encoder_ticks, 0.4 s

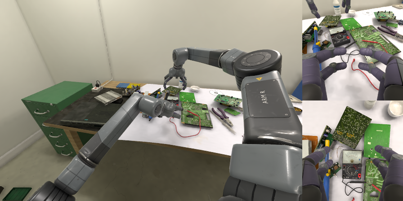R joints -45 125 26 52 -65 67 -65, 730 -668 138, 29 -23 -93, -66 -75 -1, 125, tips 22 -72 176, 22 72 176, -22 72 176, -22 -72 176. L joints 59 -13 -60 73 -135 53 -90, 543 -479 96, 31 -79 -53, -93 -35 -2, 31, tips 22 25 156, 22 -25 156, -22 -25 156, -22 25 156. Torso joints 378. Camera 126 -50 504, 72 -47 -51, -55 -84 0
1537,3465,2349,2641,1306,2813,1311,125,22,-72,176,22,72,176,-22,72,176,-22,-72,176,2715,1895,1361,2882,517,2653,1029,31,22,25,156,22,-25,156,-22,-25,156,-22,25,156,378

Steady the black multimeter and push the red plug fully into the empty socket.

1457,3496,2364,2574,1353,2819,1307,125,22,-73,176,22,72,176,-22,72,176,-22,-72,176,2767,1828,1309,2736,577,2564,1007,31,22,25,156,22,-24,156,-22,-24,156,-22,25,156,379
